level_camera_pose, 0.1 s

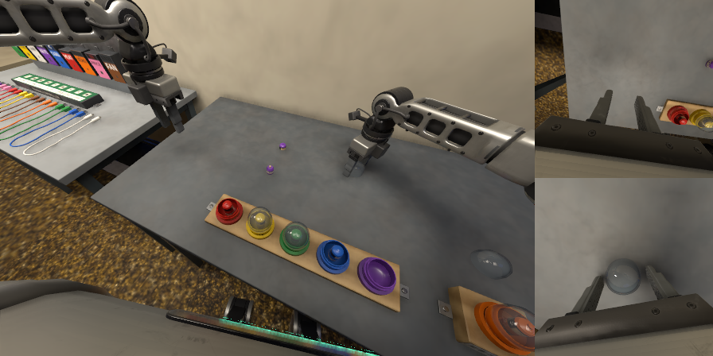R 279 413 384, -1 100 0, 82 1 58, 74. L -250 273 404, 0 100 0, 89 0 -46, 40. Base. Head 10 51. Camera 430, 0 77 63, 100 0 0
R570603346499600500582501558074 L438568351500600500589500454040 B500500500 E500500

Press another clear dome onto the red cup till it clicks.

R570604346499600500582501558074 L437568351 E499500
